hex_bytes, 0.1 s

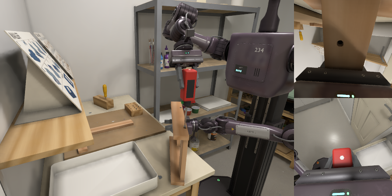R 143 164 553, 8 83 -55, -99 0 -15, 42. L 102 445 764, -100 1 5, -5 -1 -100, 59. Base. Camera 574, 0 36 93, 100 1 0

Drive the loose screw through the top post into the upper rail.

800800800800800800B648008008008008008008D2800800800
